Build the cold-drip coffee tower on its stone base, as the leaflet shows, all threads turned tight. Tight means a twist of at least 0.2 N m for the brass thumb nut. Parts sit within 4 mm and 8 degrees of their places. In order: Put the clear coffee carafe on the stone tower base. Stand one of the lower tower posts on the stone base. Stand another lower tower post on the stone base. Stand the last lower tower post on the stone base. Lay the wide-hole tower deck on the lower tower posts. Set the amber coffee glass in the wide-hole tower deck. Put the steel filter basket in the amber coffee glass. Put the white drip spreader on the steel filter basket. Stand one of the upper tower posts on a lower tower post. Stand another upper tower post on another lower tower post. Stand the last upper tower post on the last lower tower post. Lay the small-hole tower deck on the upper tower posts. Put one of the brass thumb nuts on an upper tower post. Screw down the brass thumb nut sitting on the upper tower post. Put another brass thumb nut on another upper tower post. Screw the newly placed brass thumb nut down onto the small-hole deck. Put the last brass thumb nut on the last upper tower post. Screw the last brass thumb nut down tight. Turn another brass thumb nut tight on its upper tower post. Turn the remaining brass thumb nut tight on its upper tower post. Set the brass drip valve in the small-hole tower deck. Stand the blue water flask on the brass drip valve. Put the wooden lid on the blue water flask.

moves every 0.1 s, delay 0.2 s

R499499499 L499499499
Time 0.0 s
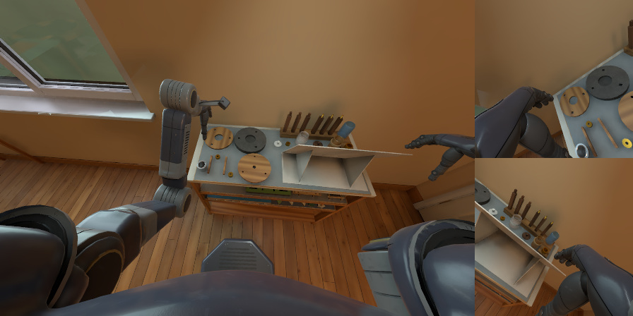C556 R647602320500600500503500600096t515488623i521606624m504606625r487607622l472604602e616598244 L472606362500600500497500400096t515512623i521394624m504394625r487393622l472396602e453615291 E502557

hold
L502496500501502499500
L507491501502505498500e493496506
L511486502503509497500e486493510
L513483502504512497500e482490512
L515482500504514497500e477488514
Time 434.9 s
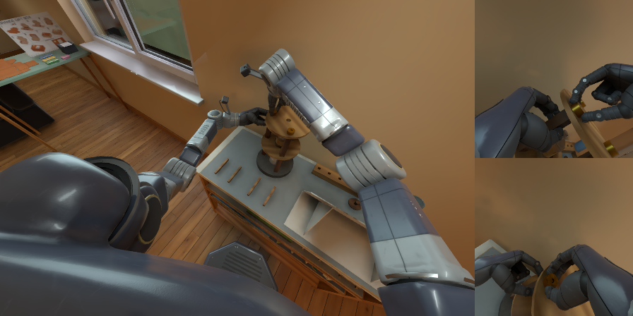C555 R537596378500600501553499584016t513532624i524563625m505564625r490543556l478542551e570568296 L536611379582500443443500418014t515468623i524439625m507439626r490457556l478458551e454610313 E523555

R501501498499517499500
R502501497499517499500
R502501497500516500500
R502501497500510500500
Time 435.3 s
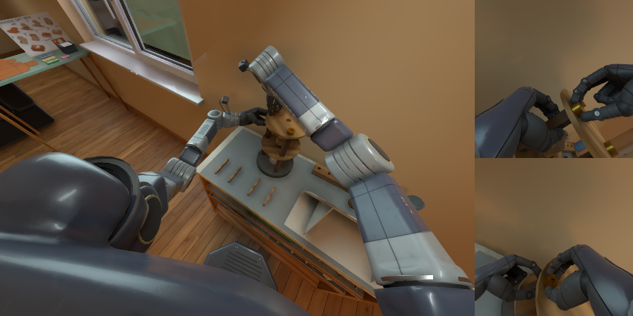C555 R537597378500600500572500569016t512532624i524563625m505564625r490543556l478542551e563565298 L536611379582500443443500418015t515468623i524439625m507439626r490457556l478458551e454610313 E523555

hold
hold
R502501497499507500500
R502501497499512500500
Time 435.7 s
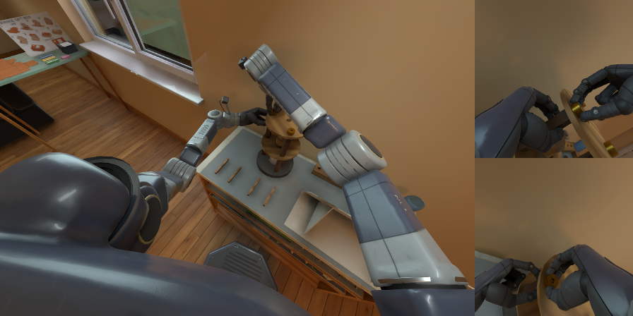C555 R537597378500600501578500562016t511532624i524562625m505564625r490543556l478542551e560564298 L536611379582500443443500418014t515468623i524439625m507439626r490457556l478458551e454610313 E523555

R501501497500514500500t509531487m501484493
R502501497500514500500
R502501496499514500500
R502501497499513500500t511531487i496482493
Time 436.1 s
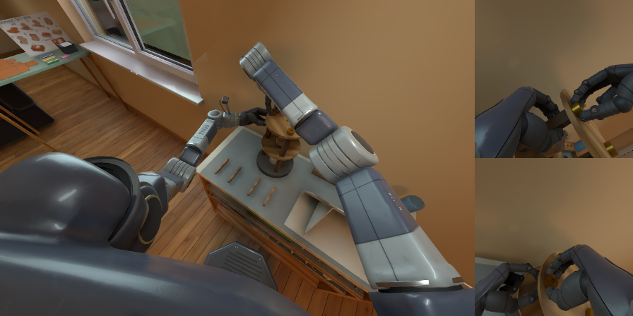C555 R537597379500600501588499548016t510532623i524562625m506564625r490543555l478542551e553561298 L536611379582500443443500418014t515468623i524439625m507439626r490457556l478458551e454611313 E523555

R501501497500509500500
Rt513531486
hold
hold
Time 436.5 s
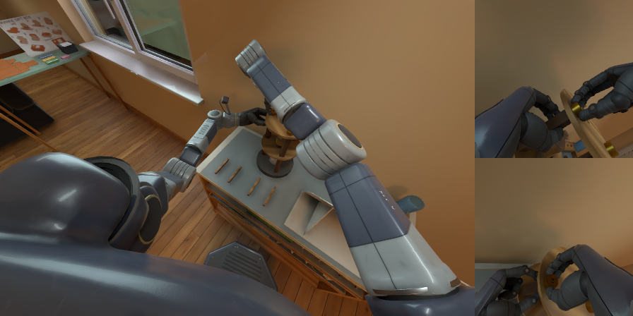C555 R537597379501600500593499537016t510532623i524562625m507564625r490543555l478542551e546557298 L536611379582500443443500418014t515468623i524439625m507439626r490457556l478458551e454610313 E523555

R502500496500499501500t507517495i498491497m499492497
R502499496500497501500t499500500i500499500m500499500
R502498496499496500500t500498500i500501500m500501500
R502498497499496500500t500498500i500503500m500503500
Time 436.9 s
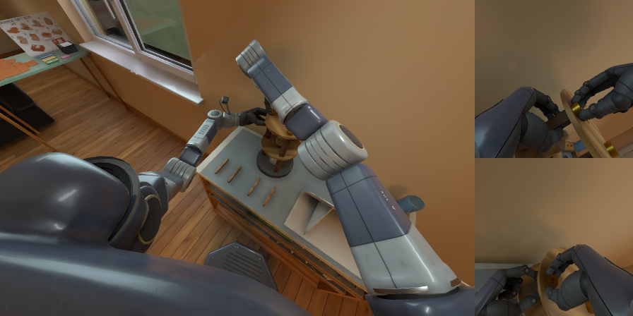C555 R537596378500600501592500539017t510531624i525562625m506565625r490543555l478542551e549559298 L536611379582500443443500418015t515468624i524439625m507439626r490457556l478458551e454610313 E523555

R501498497500494500500t500497500i499504500m500504500
R501499497500490500500t501492500i499507500m500507500r500499502l500499501e517505500
R501500498500487500500t503492500i499507499m500504500r500498506l500500503
R501500498500484501500t504495501r500499504l500499503
